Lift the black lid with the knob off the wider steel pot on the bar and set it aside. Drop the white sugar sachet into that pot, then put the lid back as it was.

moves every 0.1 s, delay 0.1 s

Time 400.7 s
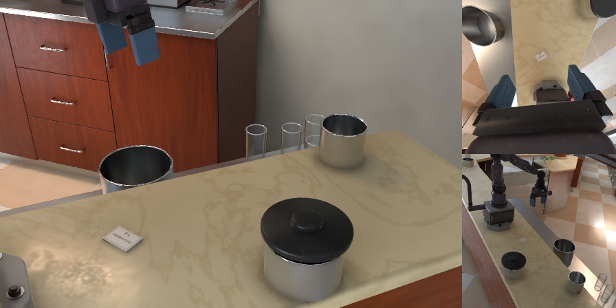C532 R460577448516599498561489421094e423511382

hold
R504502498500501499500
R509506495501503497497
R517512491502506494500
R525517487503509490496
R531520484504510488500
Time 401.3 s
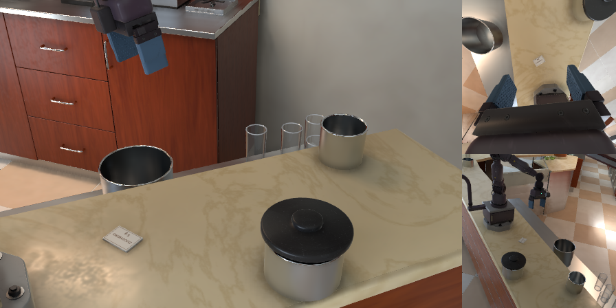C532 R465580445522597499555486417089e422511381

R534521483505511487497
R535522482505512487500
R535522482504512487497
R535522482504512487500
R535522482505512487500
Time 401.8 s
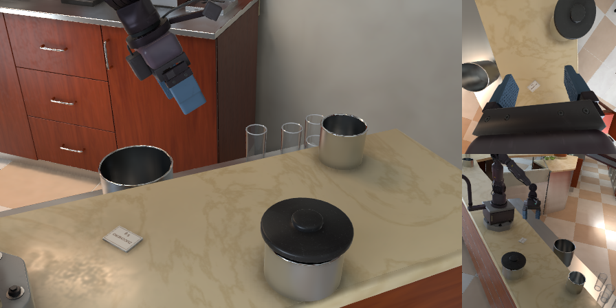C532 R483592435544590498532482407083e423512382

R535522481505512486500
R535522481504512486495
R535522481504512487500e524514503
R535522481504512487500e527518501
R535522481505512486500e528520501
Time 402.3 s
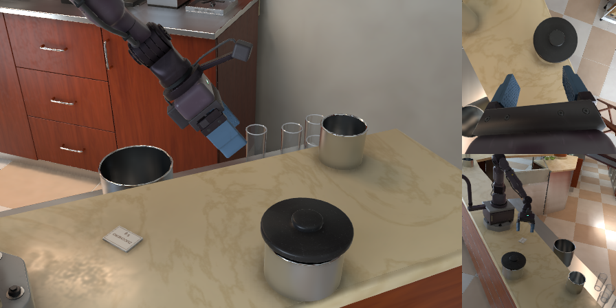C532 R502604425564577492506485401078e433517385

R535521481505512486495e529523500
R535521481504512486500
R534521481504512486500
R532520483504511487500
R528517485504510489500
